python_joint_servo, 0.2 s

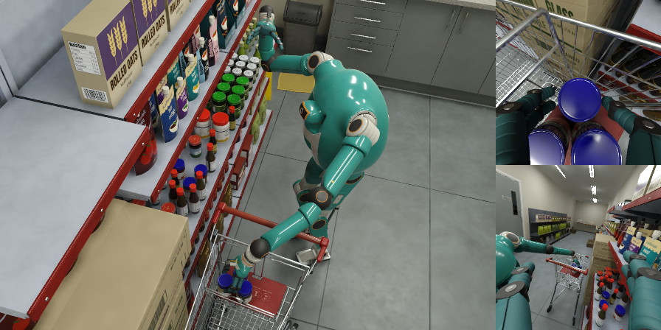R joints 41 52 43 123 -57 85 -103, 300 -242 1329, 31 95 -7, 94 -29 20, 126, tips 0 -75 146, 12 74 147, -12 74 147. L joints 55 48 -35 27 -101 45 -116, 644 532 774, 53 -1 -85, -4 -100 -1, 68, tips 0 43 145, 12 -42 147, -12 -42 147. Torso joints 485. Base. Camera 832 1385 2412, -19 -65 -74, -97 25 3
right.servo_j([0.724, 0.900, 0.749, 2.155, -0.996, 1.479, -1.798])
right.gripper.move(0.126)
right.move_thumb(0.000, -0.075, 0.146)
right.move_index(0.012, 0.074, 0.147)
right.move_middle(-0.012, 0.074, 0.147)
left.servo_j([0.960, 0.836, -0.612, 0.471, -1.754, 0.789, -2.029])
left.gripper.move(0.068)
left.move_thumb(0.000, 0.043, 0.145)
left.move_index(0.012, -0.042, 0.147)
left.move_middle(-0.012, -0.042, 0.147)
torso.move(0.485)
base.move(0.000, 0.000, 0.000)

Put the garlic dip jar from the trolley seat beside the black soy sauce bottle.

left.servo_j([0.944, 0.836, -0.603, 0.482, -1.744, 0.768, -2.048])
left.gripper.move(0.069)
left.move_thumb(0.000, 0.043, 0.146)
left.move_index(0.012, -0.043, 0.147)
left.move_middle(-0.012, -0.042, 0.146)
